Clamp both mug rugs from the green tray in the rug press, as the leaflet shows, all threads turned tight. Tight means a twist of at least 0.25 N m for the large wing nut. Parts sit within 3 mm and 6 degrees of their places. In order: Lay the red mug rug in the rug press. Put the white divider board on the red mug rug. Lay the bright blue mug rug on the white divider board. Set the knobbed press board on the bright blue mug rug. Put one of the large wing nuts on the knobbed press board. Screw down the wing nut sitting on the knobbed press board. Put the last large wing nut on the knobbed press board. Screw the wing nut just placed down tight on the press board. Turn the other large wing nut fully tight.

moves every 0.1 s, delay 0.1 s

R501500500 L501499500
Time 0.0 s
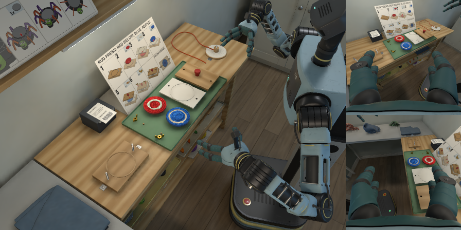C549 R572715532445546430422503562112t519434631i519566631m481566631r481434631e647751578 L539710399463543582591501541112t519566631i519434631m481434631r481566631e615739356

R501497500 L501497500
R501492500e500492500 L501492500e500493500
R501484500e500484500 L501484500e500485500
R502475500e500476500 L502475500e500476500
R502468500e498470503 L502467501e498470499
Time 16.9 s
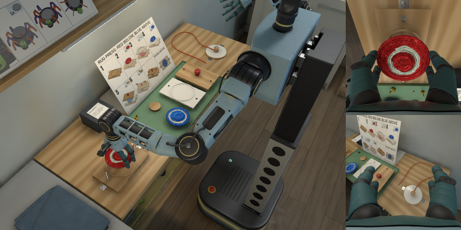C549 R567711601417555500503505600112t519434631i519566631m481566631r481434631e655727557 L447765420501600500416500555101t519559632i519441633m481442633r481559632e516704387

hold
R501500501
hold
hold
hold
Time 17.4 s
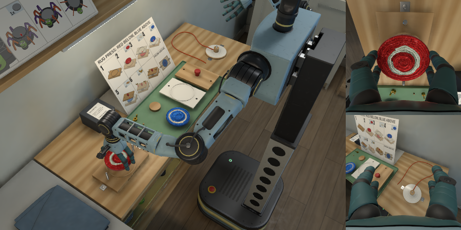C549 R567712602417556500504505600112t519434631i519566631m481566631r481434631e655727557 L447766419500600500416500555101t519559632i519441633m481442633r481559632e516704387

hold
hold
R502499499
hold
hold
R502500500
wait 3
L501502501
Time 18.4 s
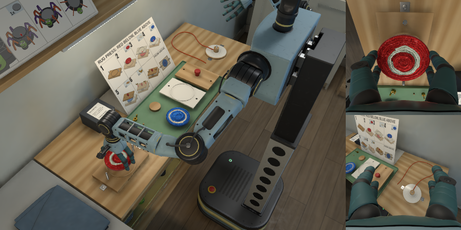C549 R567711602417556500504505600112t519434631i519566631m481566631r481434631e655727557 L447766419500600500416500555101t519559632i519441633m481442633r481559632e516704387

L501507502
L502514503
L502519503
L503522504e503512508
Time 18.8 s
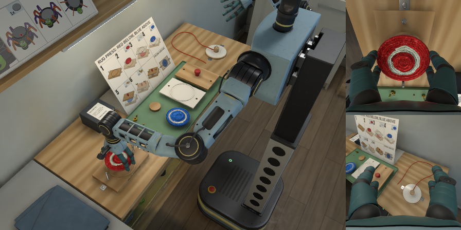C549 R567712602417556500504505600112t519434631i519566631m481566631r481434631e655727557 L447769420500600500416501555101t519559632i519441633m481442633r481559632e516705388

L503521504
L502519502
L502515502
L501511500
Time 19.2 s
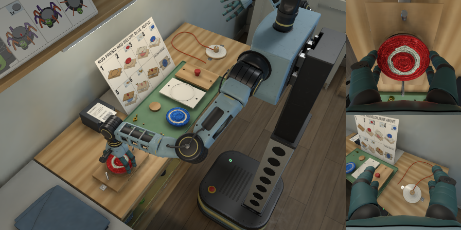C549 R567711602417556500504505600112t519434631i519566631m481566631r481434631e655727557 L448776421501600500416501555101t519559632i519441633m481442633r481559632e517708391

L501507500
hold
Lt499493501i501512502m501511502r501488502
Lt500498501i500504501m500504501r500496501
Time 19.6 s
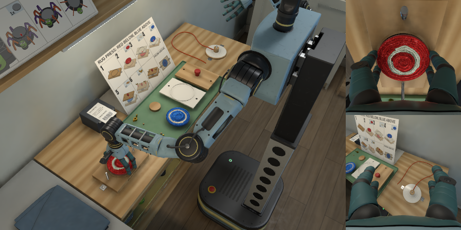C549 R568712602417556500504505600112t519434631i519566631m481566631r481434631e655727557 L448777421500600500416500555102t519559632i519441632m481441633r481559632e517709391

Lt500501500i500499500m500499500r500501500
Lt500503500i500497500m500497500r500503500
Lt500504500i500496500m500496500r500504500
hold
hold
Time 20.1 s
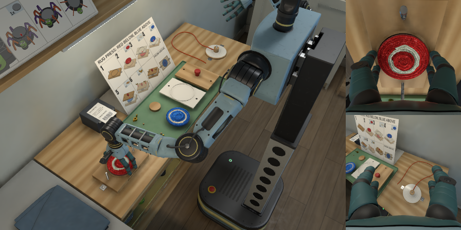C549 R567712602417556500504505600112t519434631i519566631m481566631r481434631e655727557 L448777421500600500416500555110t519563632i519437632m481437632r481563632e517709391

hold
hold
Lt500499500
Lm500501500
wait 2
L501496500
L501491500
L501482500
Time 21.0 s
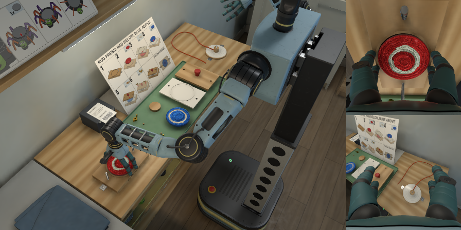C549 R567712602417556500504505600112t519434631i519566631m481566631r481434631e655727557 L448777421500600500416501555111t519564632i519436632m481437632r481564632e517709391

L501473501t500502499i500499499m500499499r500501499
L504467505501502501500t500503499i500498499m500497499r500502499
L509466510501505502500t500507496i500493496m500492496r500507496
L516470520501510504500t500507496i500493496r500507496e507491487
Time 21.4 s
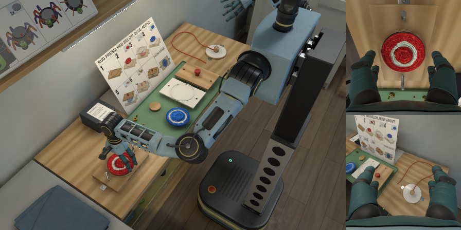C549 R567711602417556500504505600112t519434631i519566631m481566631r481434631e655727557 L448768422499600500417499556112t519567630i519434631m481434631r481567631e517705388

L522476529500514506500m500494497
L528483538500518508500
L532488543501520509500
L535491547501522510500
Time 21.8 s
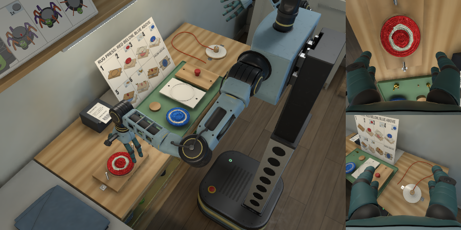C549 R567712602417556500504505600112t519434631i519566631m481566631r481434631e655727557 L455761432491600501428493569112t519572627i519428628m481428628r481572628e520703384

L536492548502522510500
L536492549501523510500e504504499
L536493549501523510500e503507502
L536492549502523510500e501509505
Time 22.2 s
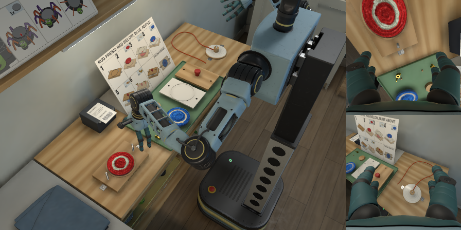C549 R567712602417556500504505600112t519434631i519566631m481566631r481434631e655727557 L466759447480598504448486584112t519572627i519428628m481428628r481572628e521703383

L536492549502523510500e500511508
L536493549502522510500
L536494549502522509500
L536496550502523508500
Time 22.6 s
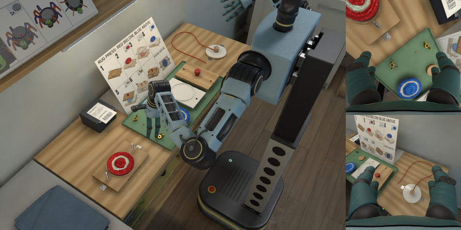C549 R568711602417556500504505600112t519434631i519566631m481566631r481434631e655727557 L477757463471595511472480594112t519572627i519428628m481428628r481572628e521707386

L537499550502524507500
L537501551502524505500
L537503551502524504500
L537504552502524503500
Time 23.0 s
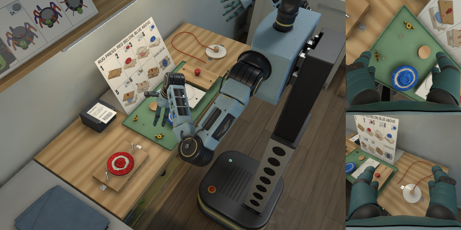C549 R567712602417556500504505600112t519434631i519566631m481566631r481434631e655727557 L488757479469593520498478598112t519572627i519428628m481428628r481572628e520715394

L537505552501525503500
L538505552501525503500
L538505552501525502500e500523539
L538506552502525502500
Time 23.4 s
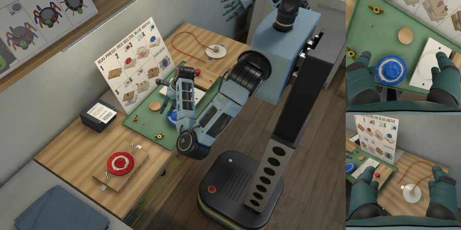C549 R568712602417556500504505600112t519434631i519566631m481566631r481434631e655727557 L500759496473592528525478594112t519572627i519428628m481428628r481572628e519722405

L537505551502524502500
L534505548502523502500
L530504542502520502500
L523503532501516502500
